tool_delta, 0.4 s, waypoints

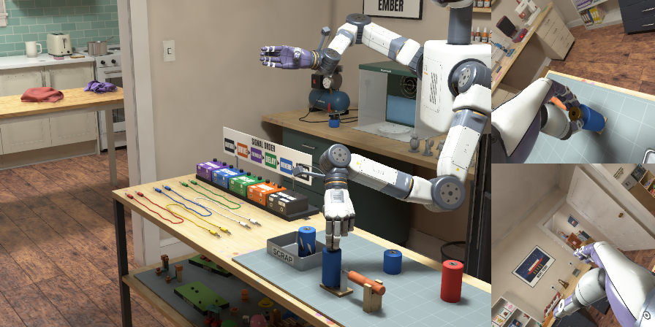R 109 260 2157, -42 -7 -90, -89 -14 43, 96, tips 15 -12 123, 21 106 124, 4 106 125, -13 107 122, -28 104 102. L 216 687 1599, 0 100 0, 3 0 100, 21, tips 16 -29 124, 24 -65 125, 6 -66 125, -10 -40 64, -21 -39 58. Base. Camera 827, 0 28 96, 100 1 0

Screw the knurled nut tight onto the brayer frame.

R501499500 L499499499500499607485t500486496i499508498m500508497r500500496l501500497 B500500500
